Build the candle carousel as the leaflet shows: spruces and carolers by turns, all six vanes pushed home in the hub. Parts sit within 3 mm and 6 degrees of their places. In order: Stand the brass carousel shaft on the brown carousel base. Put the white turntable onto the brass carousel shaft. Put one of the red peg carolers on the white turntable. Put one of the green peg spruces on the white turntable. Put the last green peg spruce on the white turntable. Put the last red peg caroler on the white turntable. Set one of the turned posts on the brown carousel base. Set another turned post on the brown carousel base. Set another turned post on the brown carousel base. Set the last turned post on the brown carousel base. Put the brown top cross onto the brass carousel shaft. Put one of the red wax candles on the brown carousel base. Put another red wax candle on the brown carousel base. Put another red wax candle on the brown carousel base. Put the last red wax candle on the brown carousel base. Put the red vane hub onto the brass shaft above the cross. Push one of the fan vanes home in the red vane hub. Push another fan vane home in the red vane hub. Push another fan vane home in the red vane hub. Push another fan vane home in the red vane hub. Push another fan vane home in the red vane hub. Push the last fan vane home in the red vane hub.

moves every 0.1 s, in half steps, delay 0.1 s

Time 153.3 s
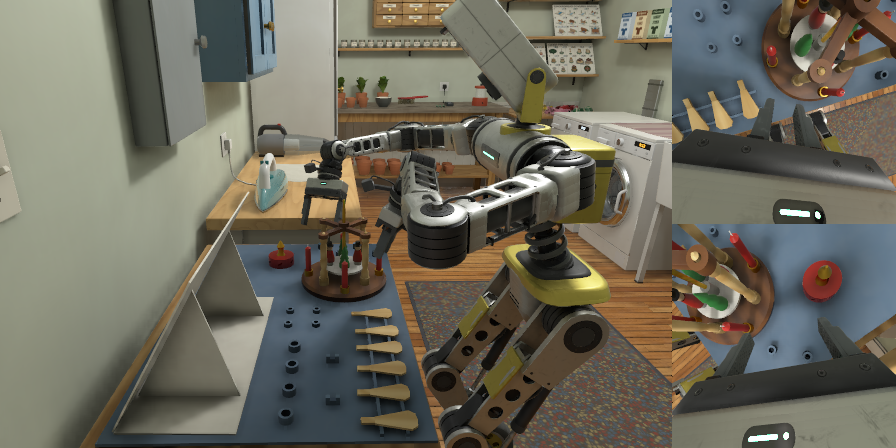C521 R482618546480588456413505549090e549568610 L521609482470594518552500585027e542564398

R407532469517530494500 L457488409500528500500
R414528472517528494500 L457488409498528499500
R436522478512522496500 L460488414498526499500
R458514486509516499500 L465488423500524500500
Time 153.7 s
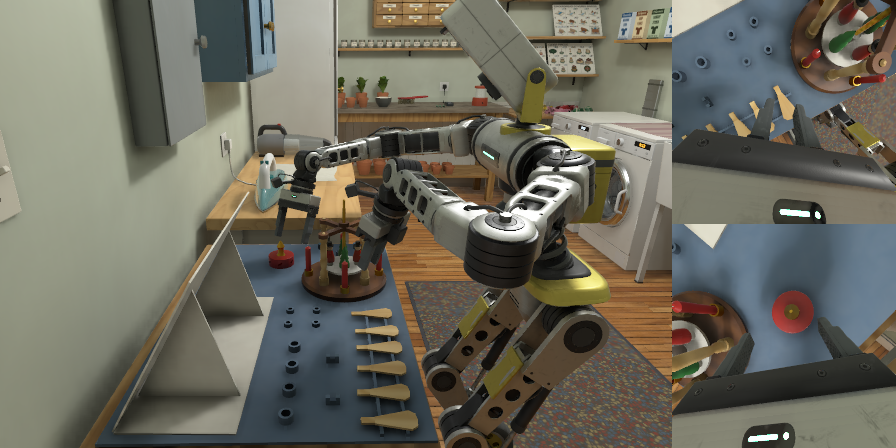C521 R465624540478593470424502565090e537569597 L514606465474594523566500575027e554562386

R478508496 L473490441499518502500
L481494459499512502500
L490498481
hold
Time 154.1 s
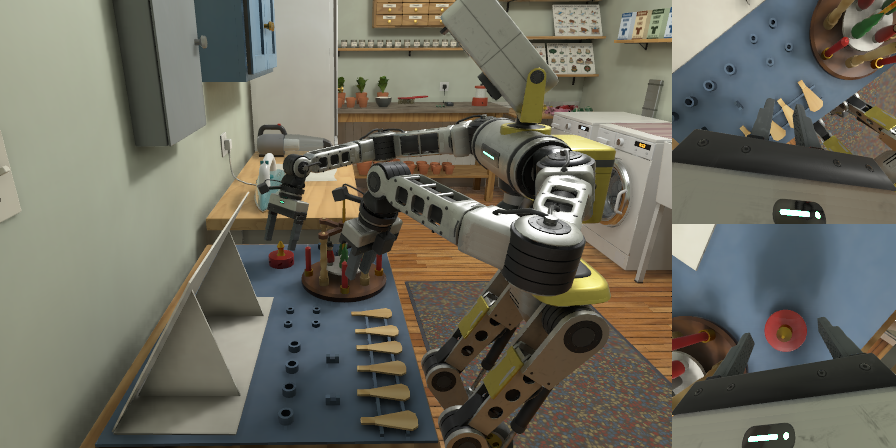C521 R460626538476594475428500570090e533569590 L508604451477594526576500565027e564561379

hold
hold
hold
R502516501
R502532501
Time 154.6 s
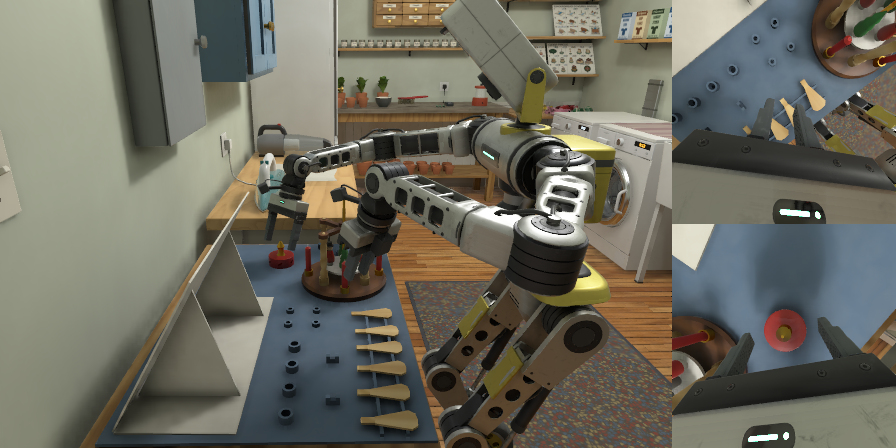C521 R460626538476594475428500570090e534569590 L508604451477594526576500565027e564561379

R504544501501500498500
R503542499
R503538499
R500530500
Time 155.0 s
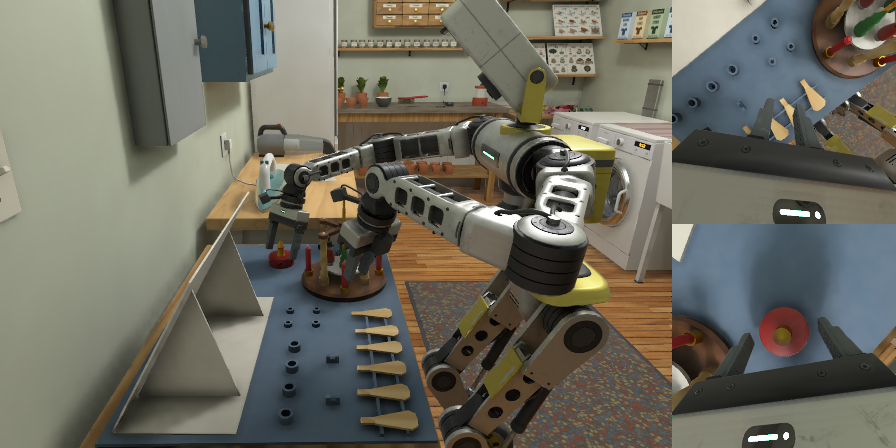C521 R460634538477594476428500570090e534573589 L508604451477594526576500565027e564561380

R500516500
hold
hold
R500500500
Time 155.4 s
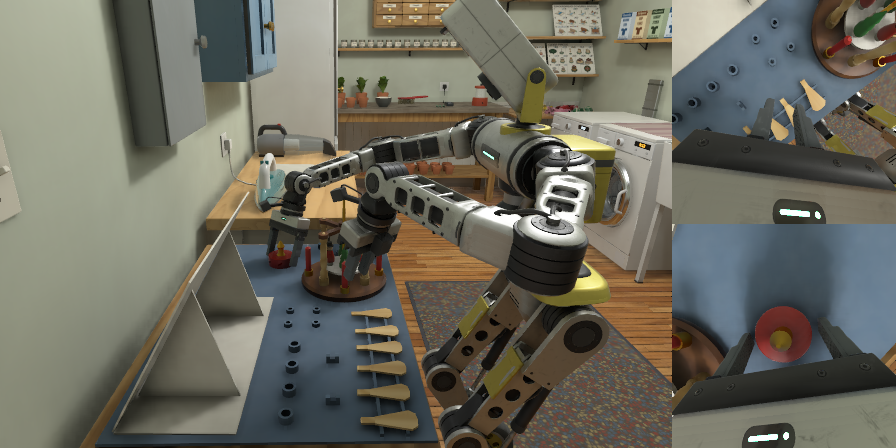C521 R460637538477594476428500570090e534574588 L508604451477594526576500565027e564561380

R500500500500500500460
R500500500500500500460
R500500500500500500460
R500500500500500500490
R500496500500500500490
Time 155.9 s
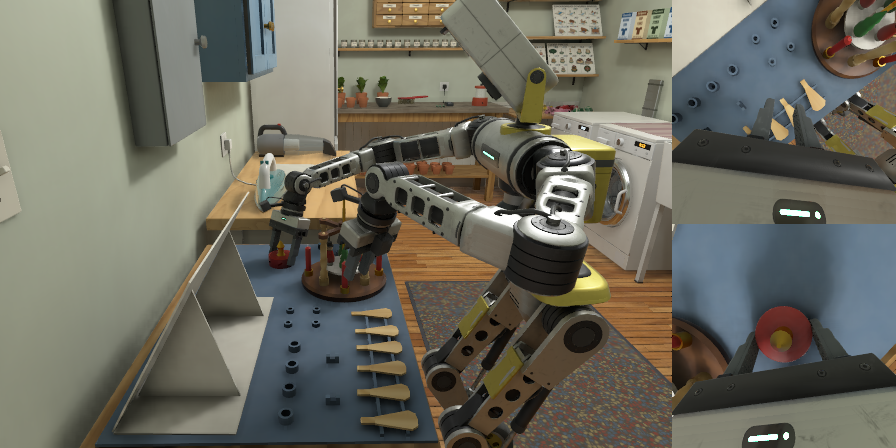C521 R460637538477594476428500570070e534574588 L508604451477594526576500565027e564561380

R500480500500500500490
R500458500
R508436497500494500500
R517422494500488500500
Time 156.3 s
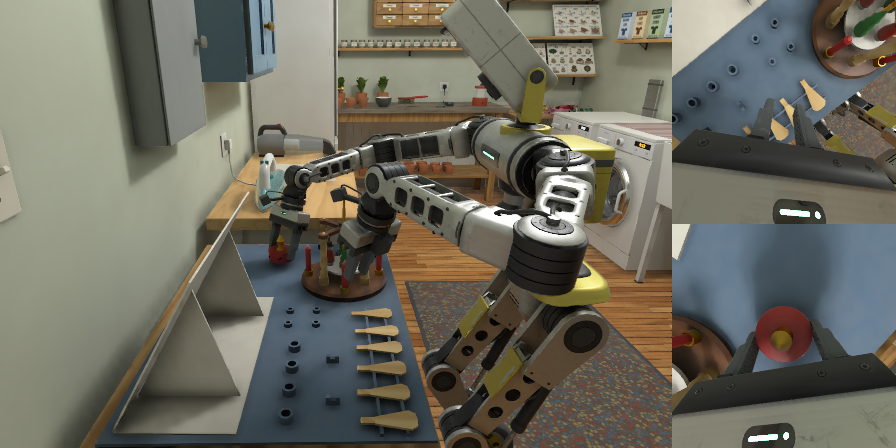C521 R461632538477594476428500570070e534572589 L508604451477594526576500565027e563561380

R528410489500482500500
R535404486500478500500
R543402482500476500500
R550406480499476497500
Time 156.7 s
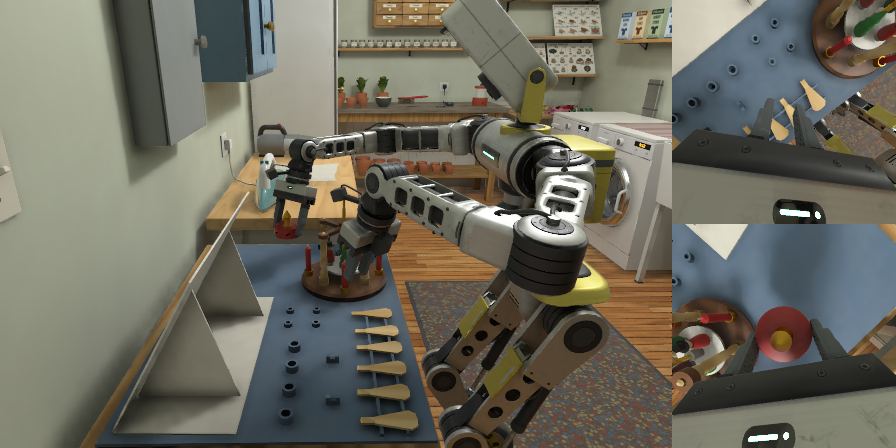C521 R468610535480594472418500557070e535562595 L508604451477594526576500565027e564561380

R560412476499476497500e510460519
R568420472500474500500e510462519
R578428470500474500500e513468518
R582436469499476497500
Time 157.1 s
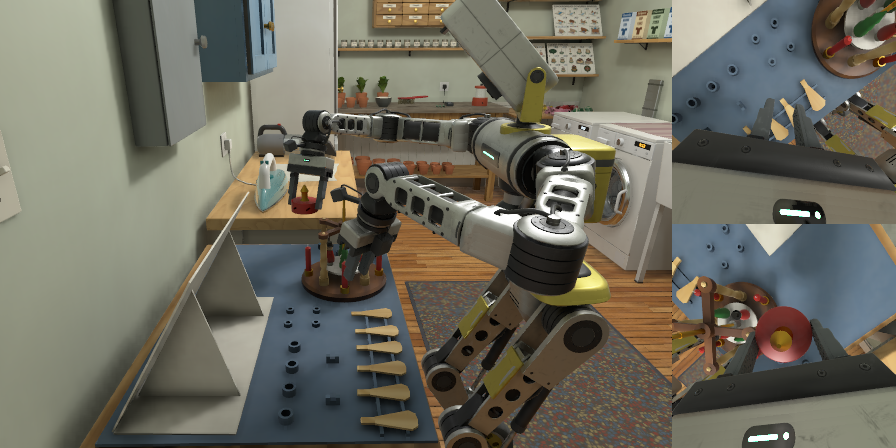C521 R480594530485594469410500543070e537556598 L508604451477594526576500565027e564561380

R580440468499478497500
R575446471501480498500
R558458477501484498500
R540472485498488499500
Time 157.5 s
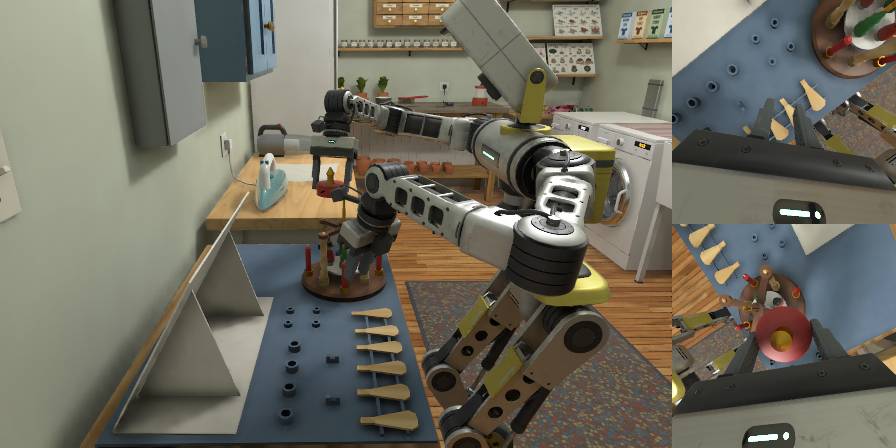C521 R498581524491594468404500528070e539550601 L508604451477594526576500565027e563561380

R520486493498494499500
hold
hold
hold
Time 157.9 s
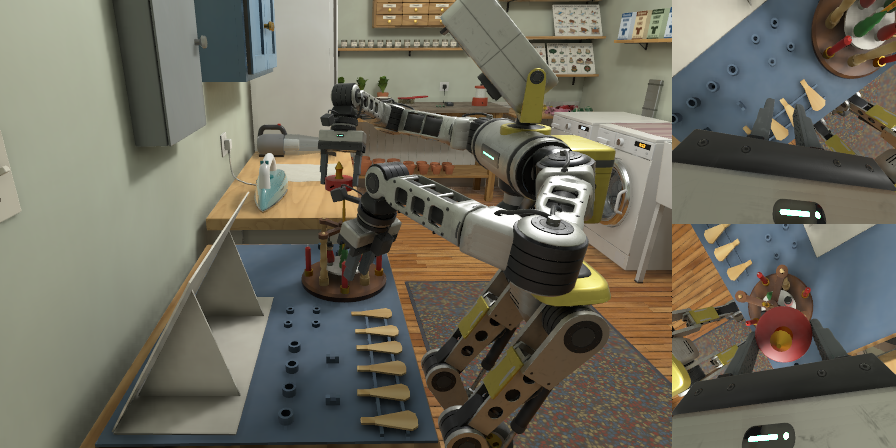C521 R500579523492594467403501526070e540550601 L508604451477594526576500565027e563561380

hold
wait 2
R505500481
R509502459
R512502445
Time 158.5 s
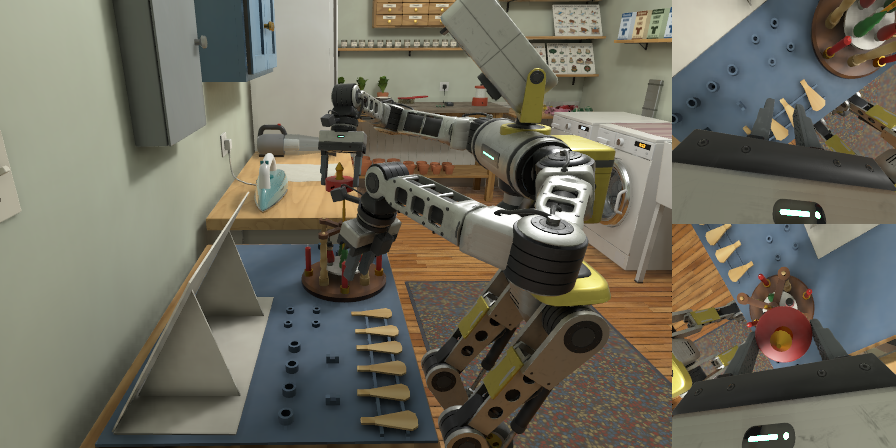C521 R502580519492594467403501526070e538550599 L508604451477594526576500565027e563561380

R512504445499498502500
R509510460
R505516481
R502520494 L500500500
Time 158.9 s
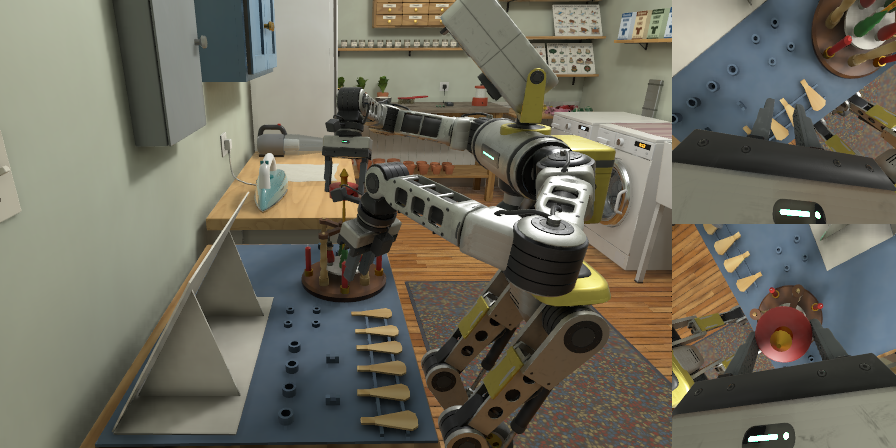C521 R503581511492594467403500525070e535549594 L508604451477594526576500565027e563561380

R501520498
R499520502
R499522502
R499520502
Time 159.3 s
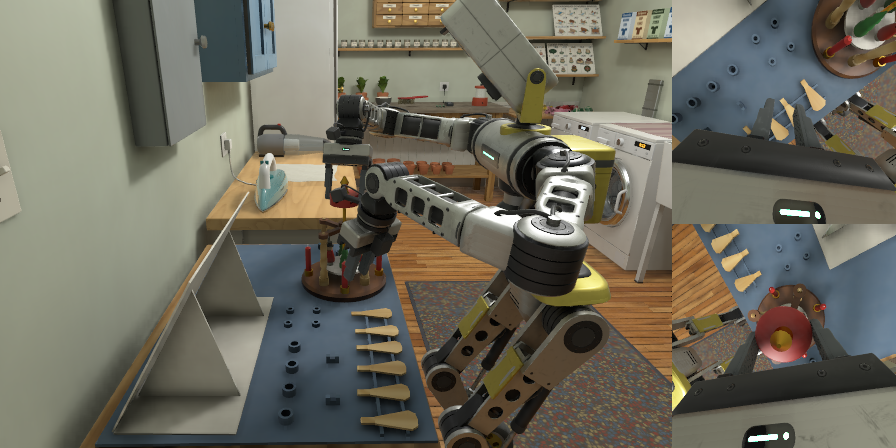C521 R504586511492594466403500525070e535552594 L508604451477594526576500565027e564561379

R500518500
hold
hold
R500504500503500499514
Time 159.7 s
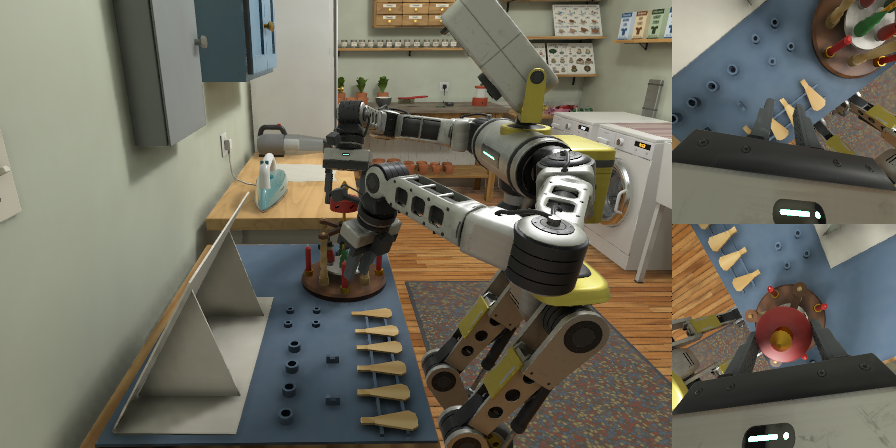C521 R504588511491594466403500525070e535553595 L508604451477594526576500565027e564561379

R500504500503500499513
hold
hold
R501498503
R503488514
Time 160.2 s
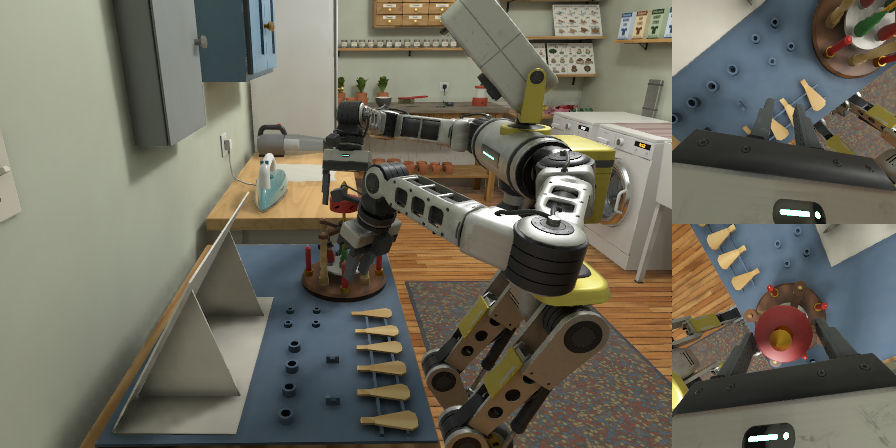C521 R504589511492594467403500525083e535553594 L508604451477594526576500565027e564561379

R507474526
R511464534
R512460537
R509464533
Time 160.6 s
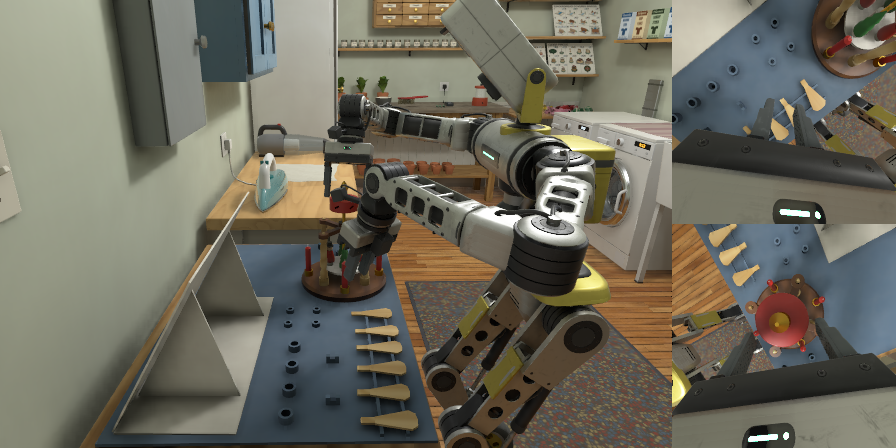C521 R505584516492594467403500525083e537551598 L508604451477594526576500565027e564561379

R507474526
R505486515500500500500
hold
hold
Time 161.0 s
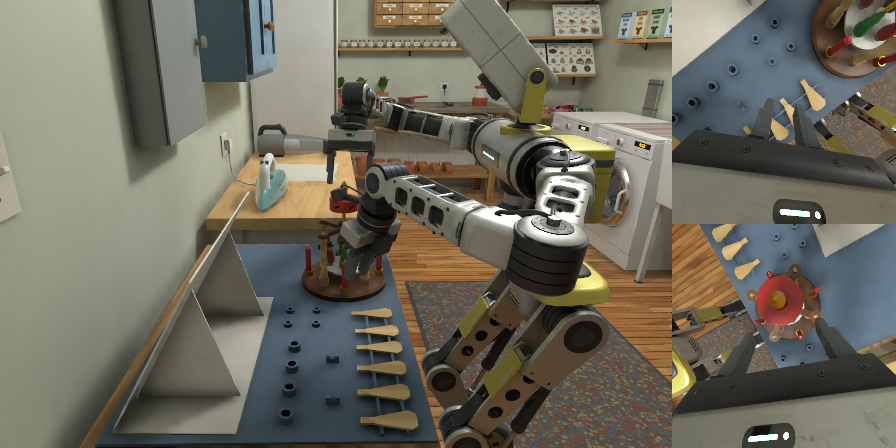C521 R506578521492594467403500525083e540549601 L508604451477594526576500565027e564561379

hold
B496500500
B485500500
B469500500
R504498500 B455500500
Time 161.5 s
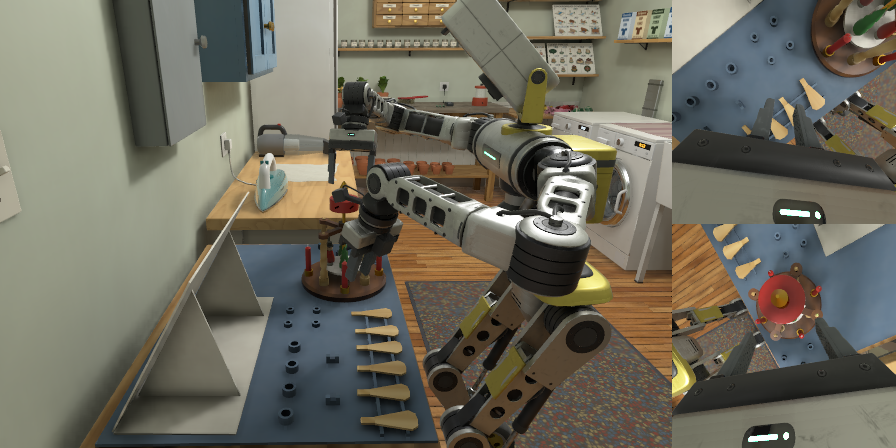C521 R510579521492594467403500525083e546549601 L511605451478594526576500565027e570561380

B446500500
B445500500
B450500500
B461500500
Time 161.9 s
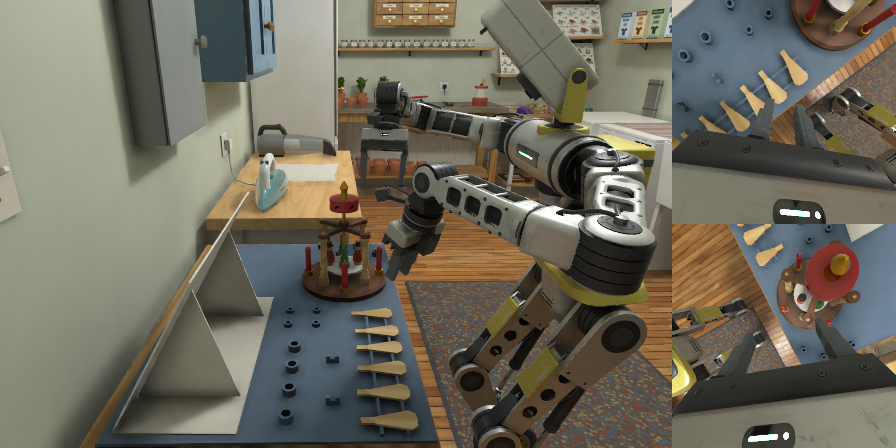C521 R533578521492594467403500525083e568549602 L534604451477594526576500565027e592561380

B475500500
hold
hold
hold
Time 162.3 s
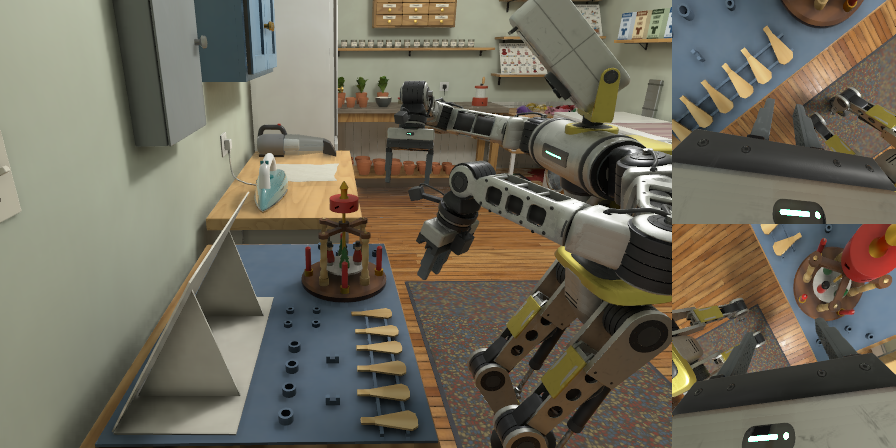C521 R542578521491594467403500525083e575549602 L543604452477594526576500565027e599561380

hold
hold
hold
R493496519 L497504501496508499519
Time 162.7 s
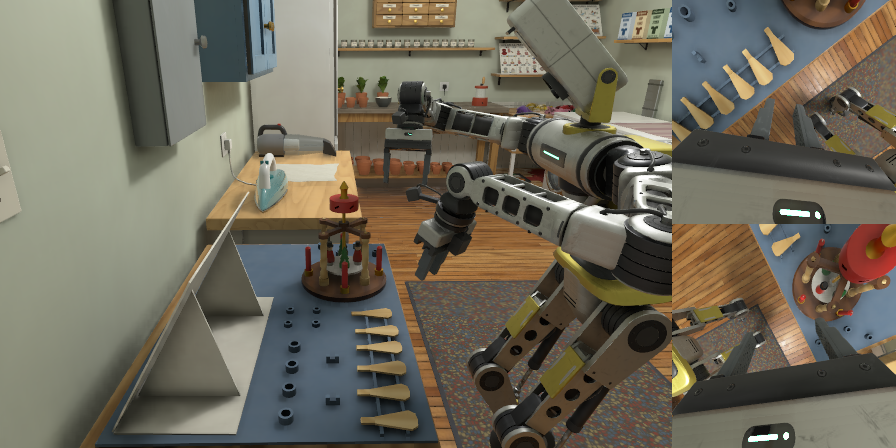C521 R541578521492594467403500525083e574549602 L543604451477594526576500565027e598561380

R485492539 L496506505494516500500
R477488562 L495510509490524498500
R469486576 L493514508485530499500
R464484589 L491516507484534498500
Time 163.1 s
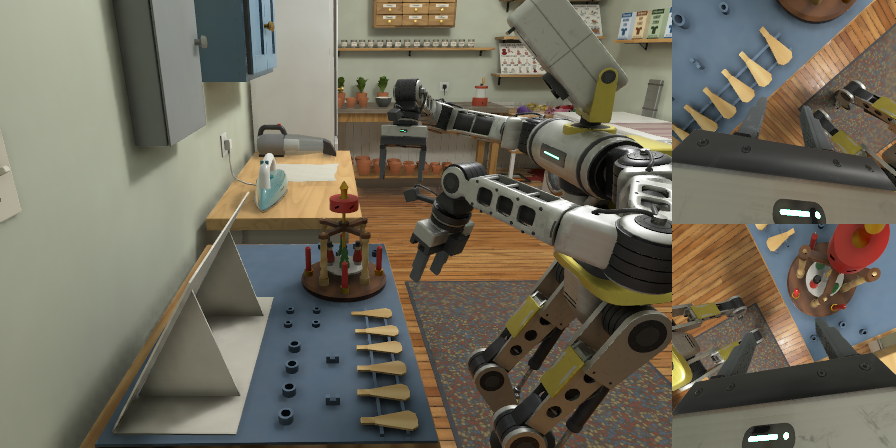C521 R537576531492594467403500525083e579550607 L542606453482595524584503554046e594562383

R463482593 L490516509484536498500
R465482594 L490516509484536498500
R465482594 L491516507484536498500
R467484588 L491516507484534498500
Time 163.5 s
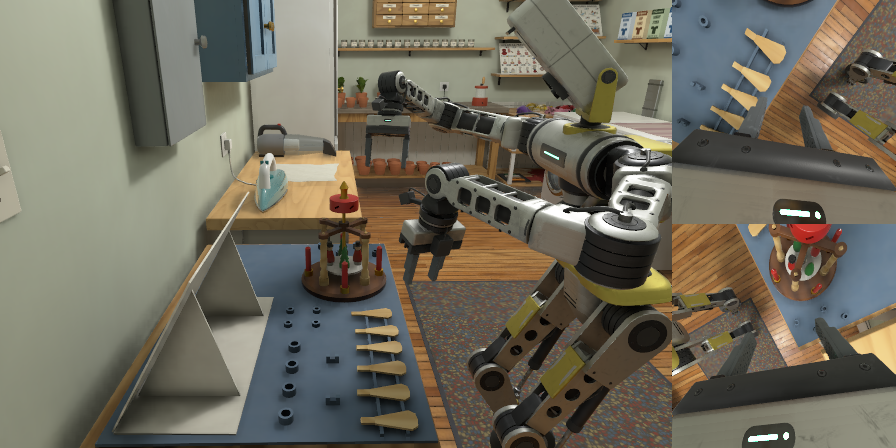C521 R529573551492594467403500525083e584550612 L540610454488598516595506530046e587562388

R468484578 L490516509484534498500
R476488559 L488514508484536498500
R484492541 L489514507484536498500
R492498521 L489516507484536498500
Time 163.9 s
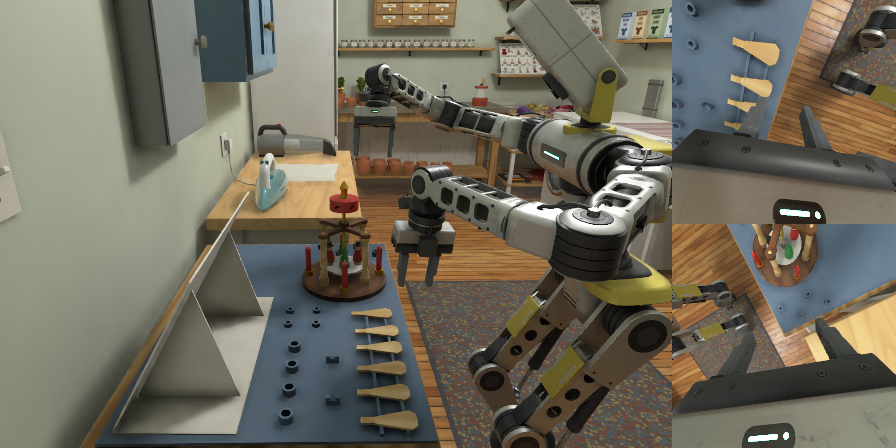C521 R523570565492594466403500525083e586549613 L537613456493600506600507503046e581563393

L488514508484536498500
L488514508484534498500
L488514508485534501500
L489516507484536503500
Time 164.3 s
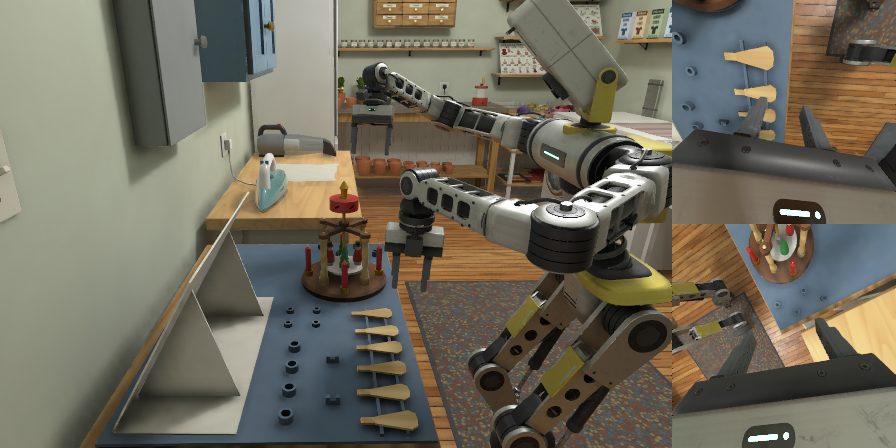C521 R522569567492594467403500525083e586549613 L535616458495600496597504477046e576563399

L486516508486536503500
R500500500 L486514510487536506500
L486514510488536508500
L485514511489536511500
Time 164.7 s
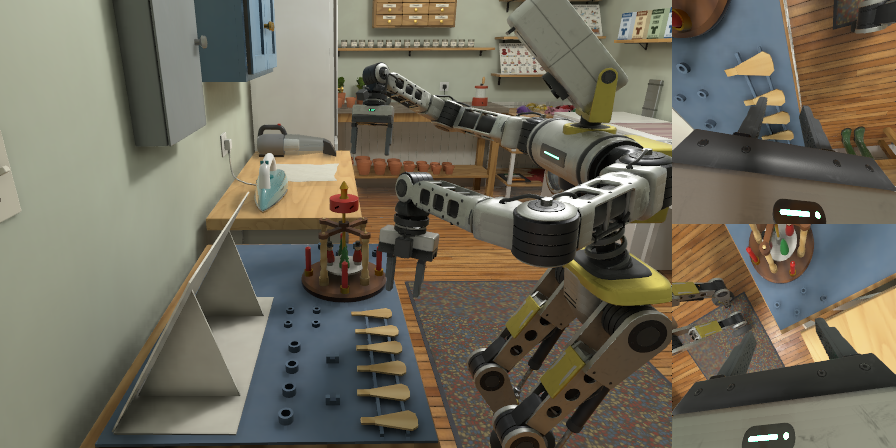C521 R522570567492594467403500525083e586549613 L532619459490599487587503451046e573563404

L483514511491536514500
L483514511491536514500e496494505
L483514511492536514500
L483512511492536514500
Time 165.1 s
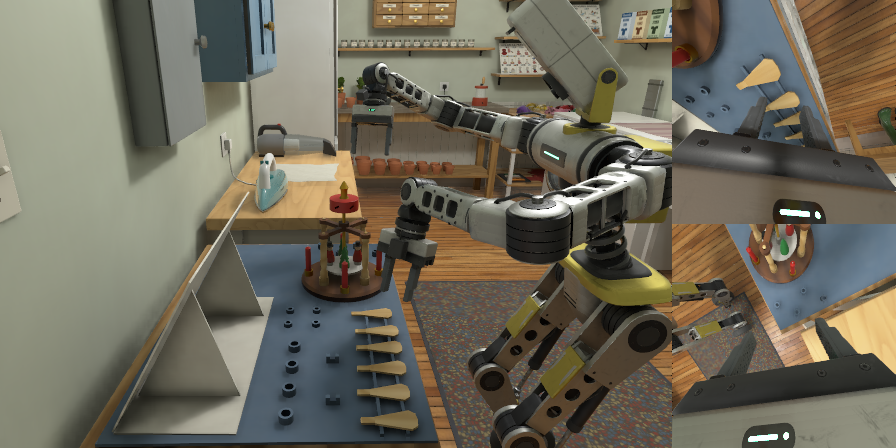C521 R522570567492594467403500525083e586549613 L528622461477596484571506430046e572562405

L485514511491536514500
L484514513491534514500
L484514513492534514500
L482512513492536514500
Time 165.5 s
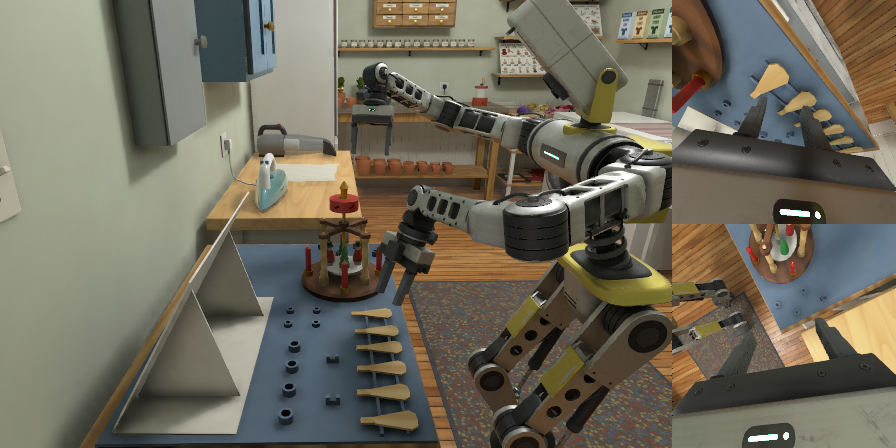C521 R522569567492594467403500525083e586549613 L525625464463592486549507413046e571563405

L483514511492536514500
L485514511492536514500
L486512514491536514500
L486512514491534514500
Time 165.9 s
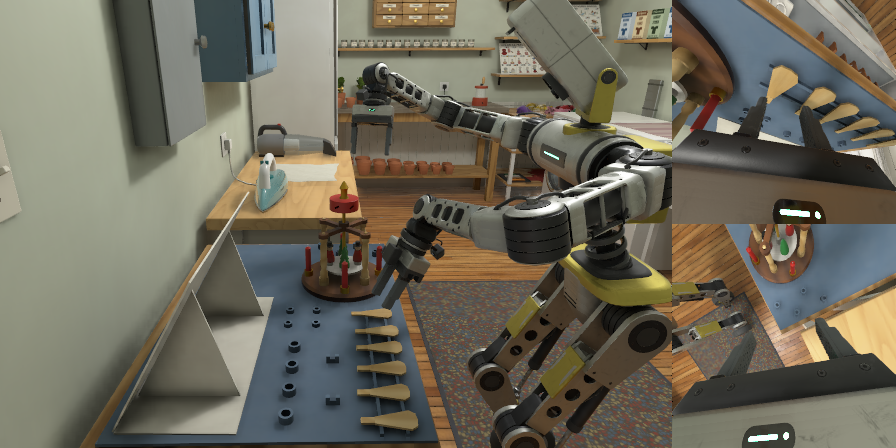C521 R522569567492594467403500525083e586549613 L522628466453588491527505404046e572564405

L486510514493530512500
L490510509495524509500
L493506506495516507500
L497504503499508504500
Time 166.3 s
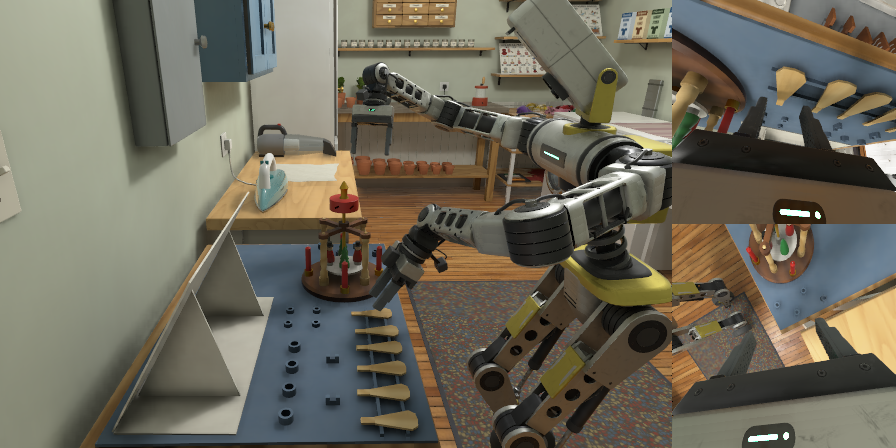C521 R522569567492594467403500525083e586549613 L519630469444583498503500400046e572564404

hold
hold
L500500500500500500500
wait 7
L498516499
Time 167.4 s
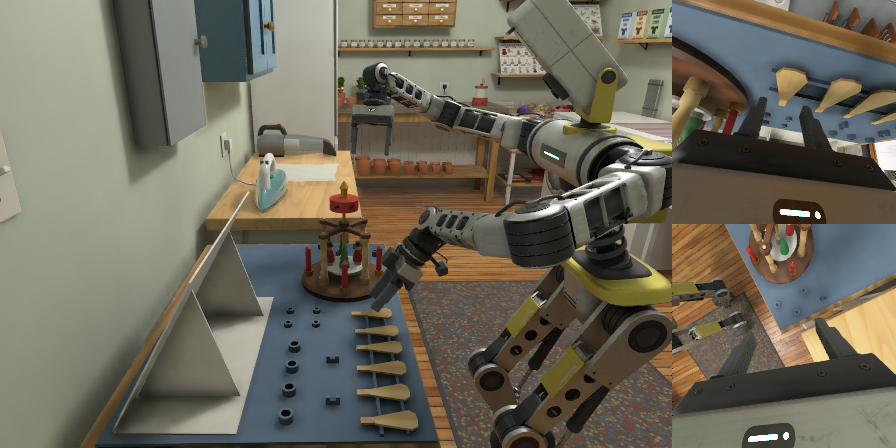C521 R522569567492594467403500525083e586549613 L519630469443582499501500400046e572565404

L498532499
L499538497
L500532500
L500520500
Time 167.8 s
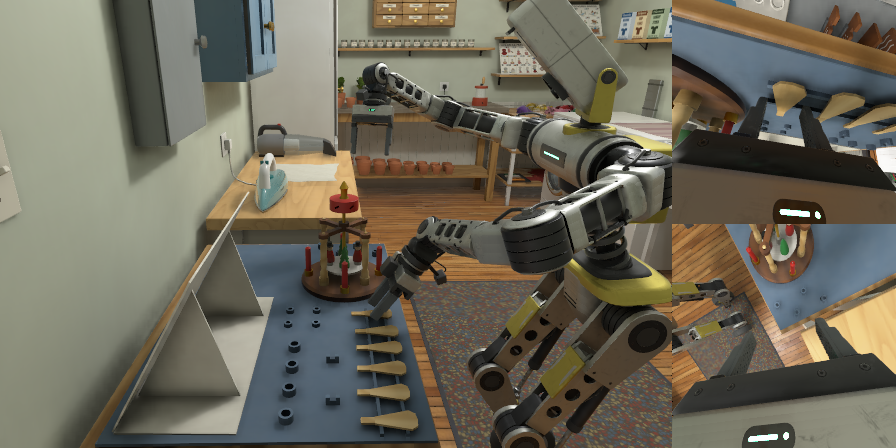C521 R522569567492594467403500525083e586549613 L518637469443582499501500400046e572568405

hold
hold
L501500498500500500460
L500500500500500500460
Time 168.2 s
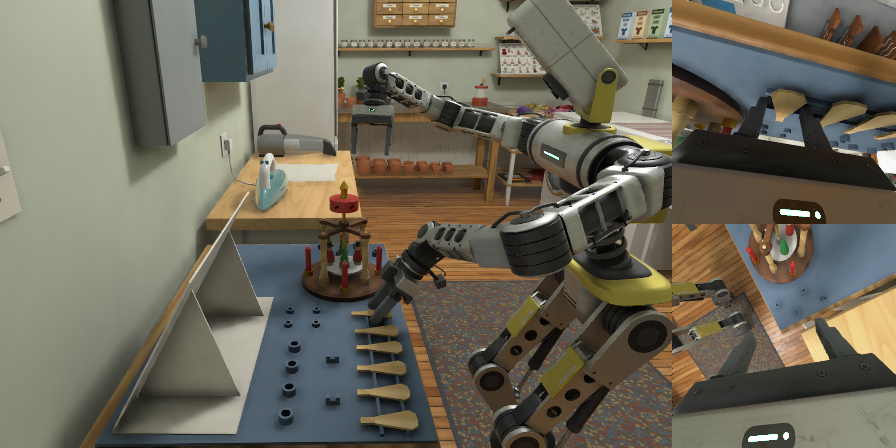C521 R522569567492594467403500525083e586549613 L518638469443582499501500400046e572569405

L500500500500500500468
hold
L500496500
L502480501
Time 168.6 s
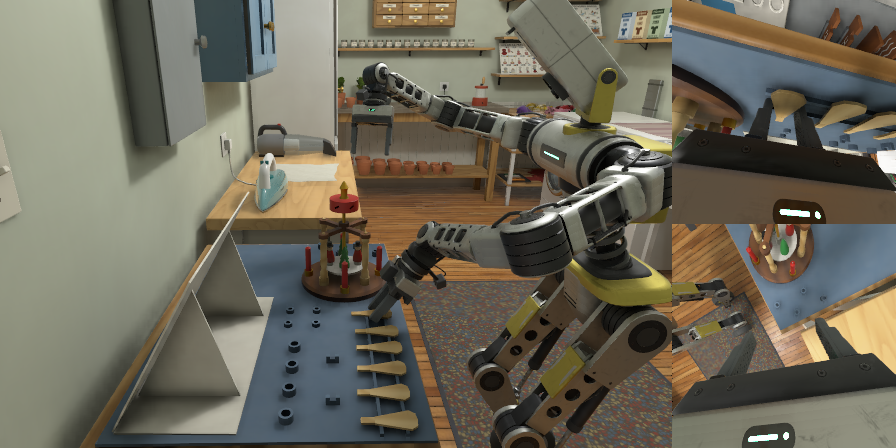C521 R522569567492594467403500525083e586549613 L518638469443582499501500400030e572569405

L503460503
L516444515507500498500
L529436530514500497500
L542428542519498496500
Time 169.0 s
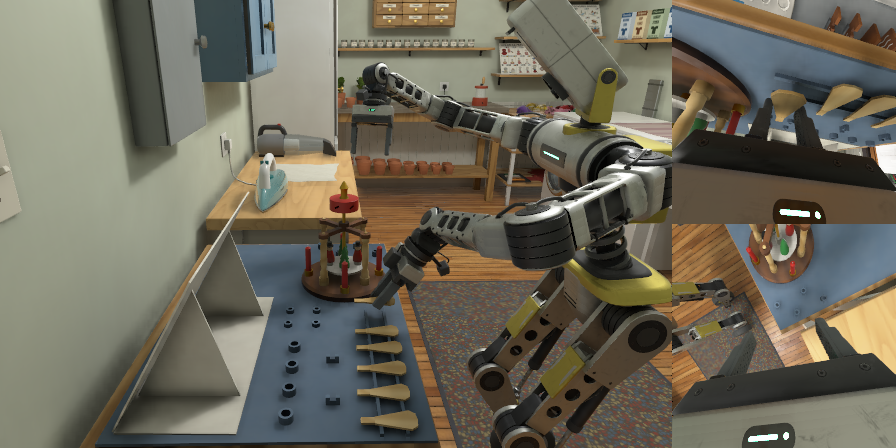C521 R522569567492594467403500525083e586549613 L522627472443582504501505400030e573564403

L548424548521498495500
L549422553523498496500
L545422557524498494500
L531422565524500494500e487470518
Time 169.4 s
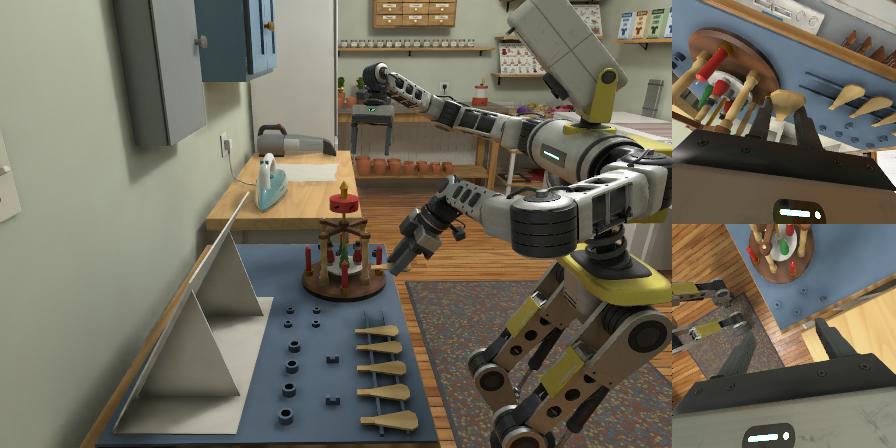C521 R522569567492594467403500525083e586549613 L532611484446582516503521402030e572559404

L518424571526500495500e481472527
L502428580526498495500e479476539
L487434580526498495500
L477442579523500496500
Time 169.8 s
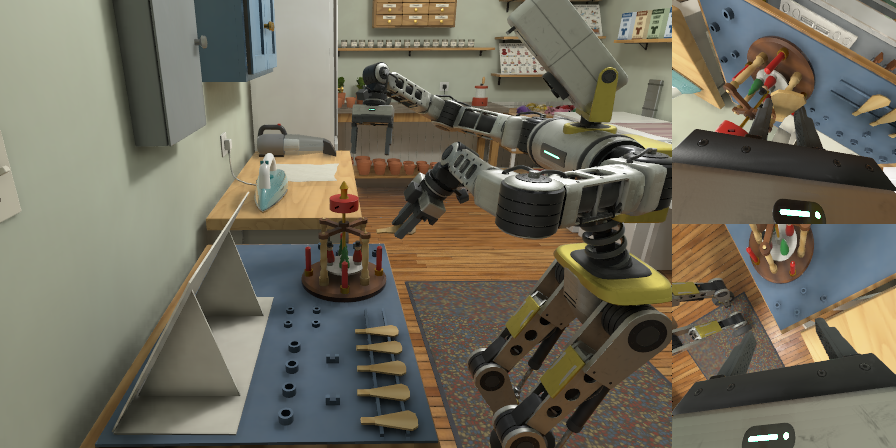C521 R522569567492594467403500525083e586549613 L532595500449580530505539408030e568554411

L472448573520500497500
L477460555516498497500
L484474537511500498500
L493488519
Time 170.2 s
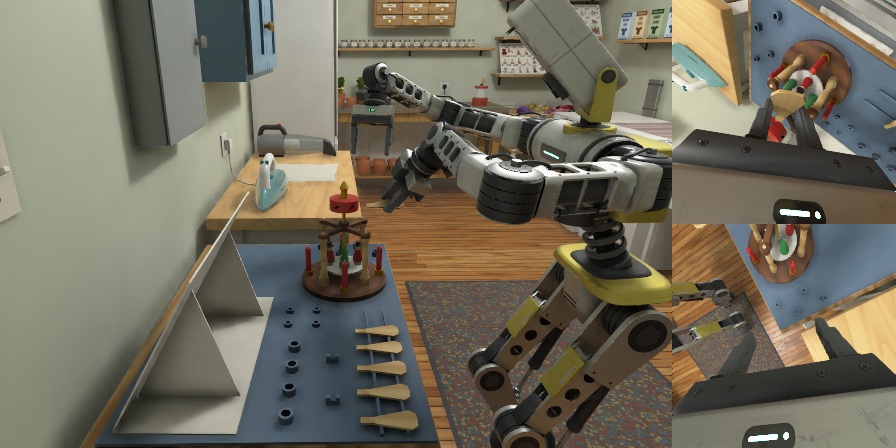C521 R522570567492594467403500525083e586549613 L528587511450577539507548413030e565552418

L498496506502500501500
hold
hold
hold
hold
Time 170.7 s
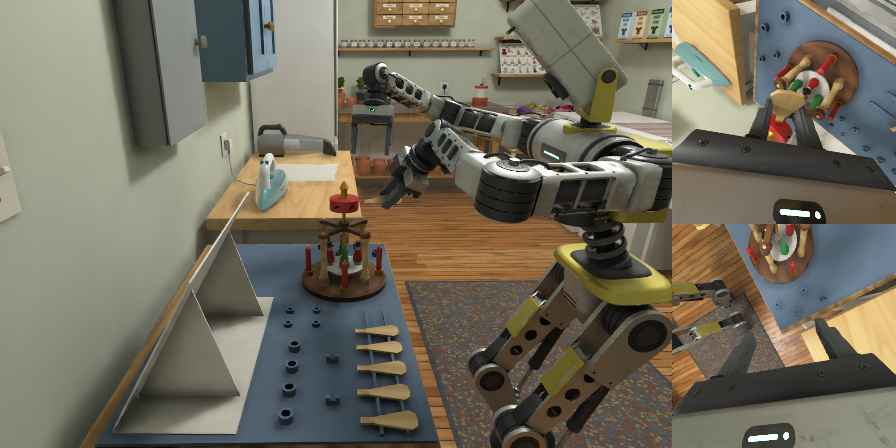C521 R522569567492594467403500525083e586549613 L527586512450577540507550414030e564552419

hold
L486500497
L474500495
L474500495
L482502497
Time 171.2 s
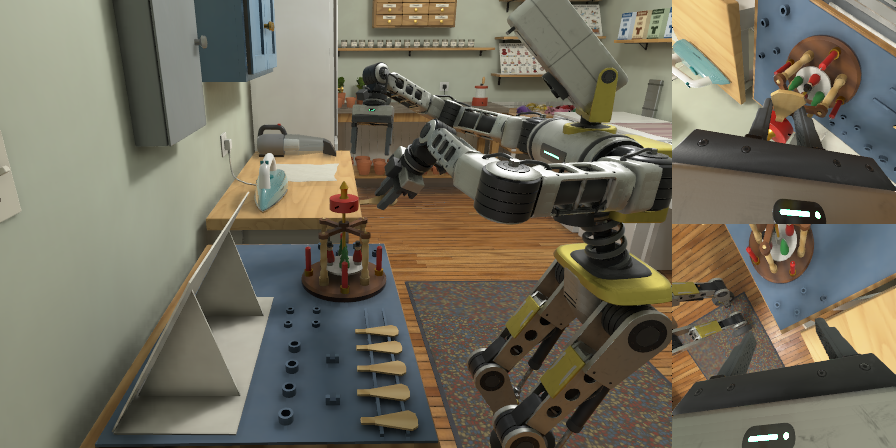C521 R522569567492594467403500525083e586549613 L524586512450577540507550414030e564553419

L485502501
L482502502
L480500501501500498500
L482500502500498496500
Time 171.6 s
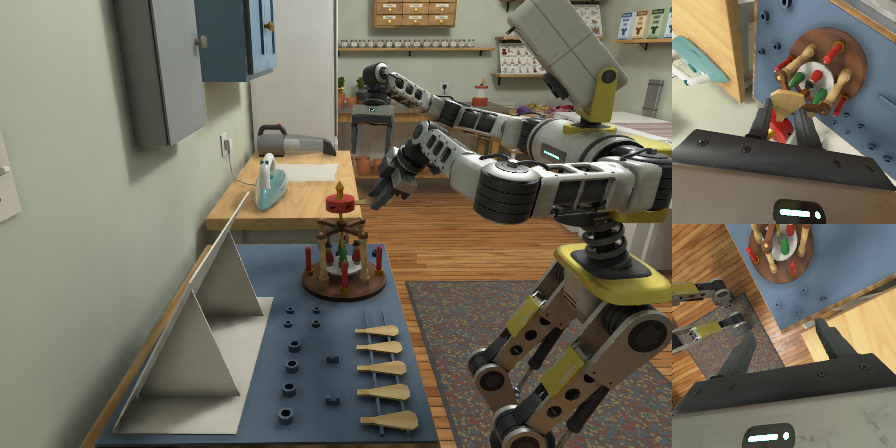C521 R523569567492594467403500525083e586549613 L519586512450577540507550414030e564553420

L488500504499490497500
L495500509500482500500
L498500516500472500500
L497500518500464500500
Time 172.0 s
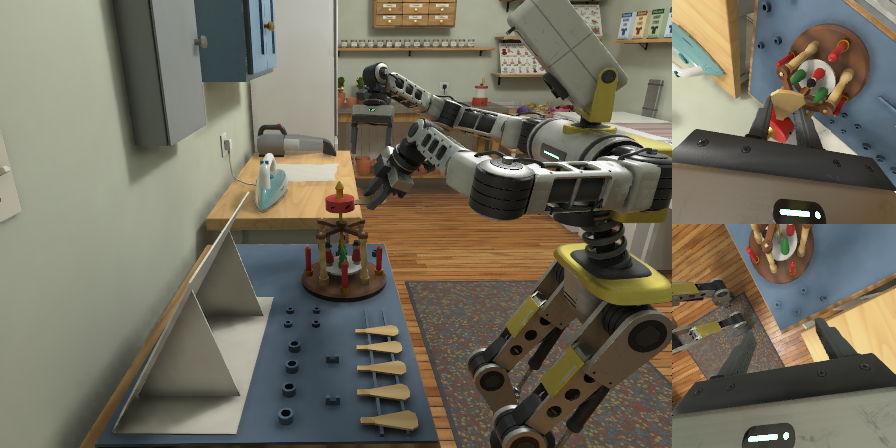C521 R523569567492594467403500525083e586549613 L518586513447578534518550415030e563552425

L495500519500460500500
L495500519500460500500
L493500519500462500500
L494500517500466500500
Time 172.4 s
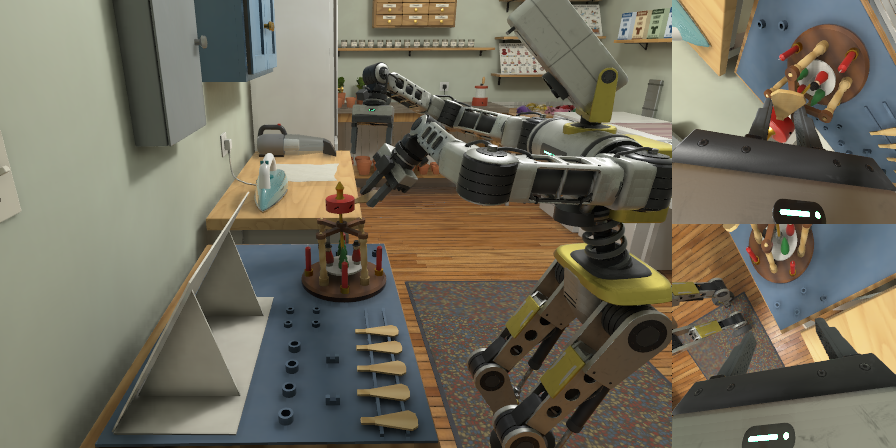C521 R522569567492594467403500525083e586549613 L517586517440578519539549423030e561550434

L493500512500474500500
L495500509500482500500
L499500504499490502500
hold
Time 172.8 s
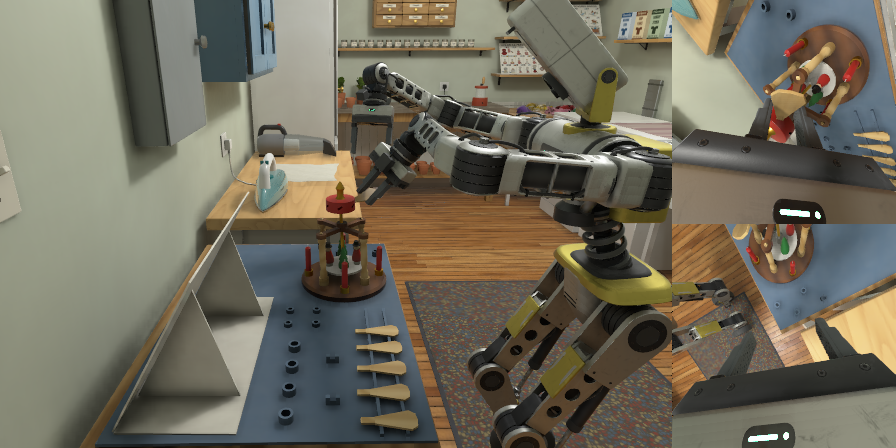C521 R522569567492594467403500525083e586549613 L515586519438578508553549431030e560549443

hold
hold
hold
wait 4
L493500497
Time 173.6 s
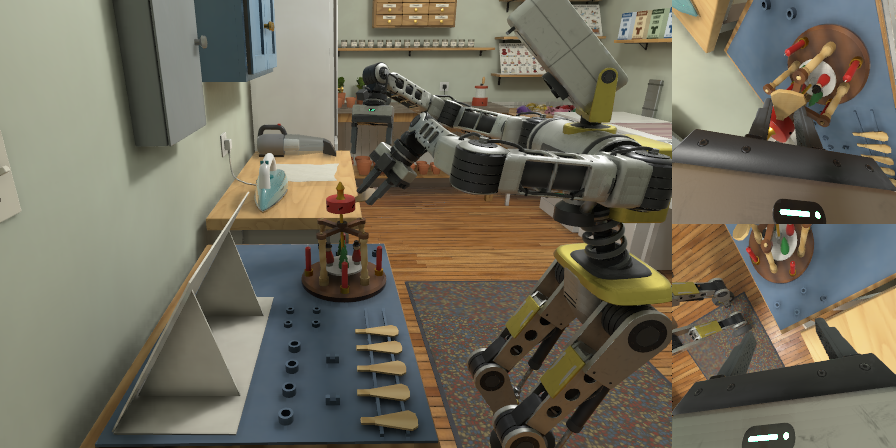C521 R522569567492594467403500525083e586549613 L516586519437577508553550431030e560549444

L488498493
hold
hold
hold
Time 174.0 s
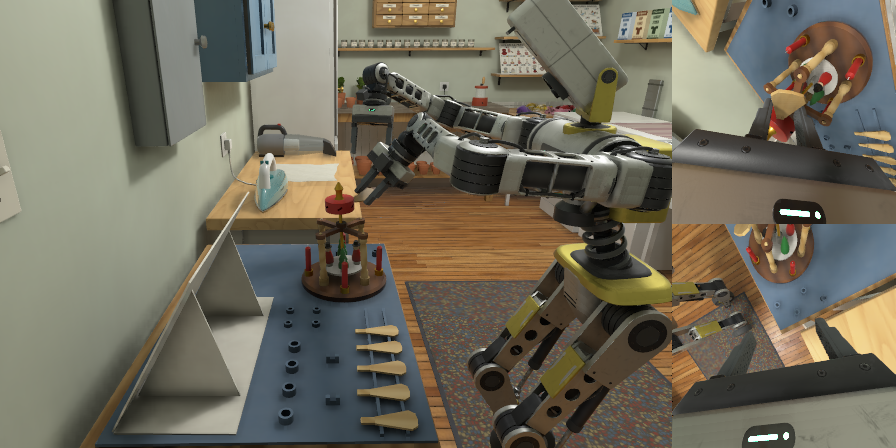C521 R522569567492594467403500525083e586549613 L514586519437578508553549431030e560549443

hold
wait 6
L500500500500500500515
L500500500500500500511
hold
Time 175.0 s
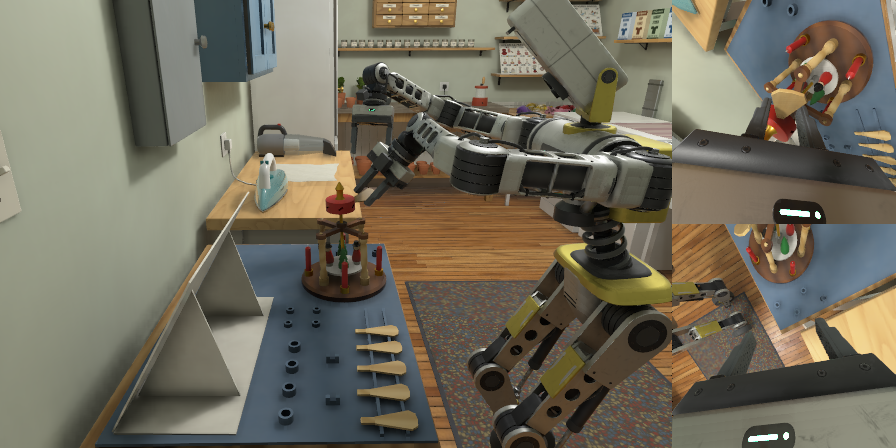C521 R522569567492594467403500525083e586549613 L514586519437577508553550431043e560549443

hold
L503490499
L510470497
L515460478496504499500
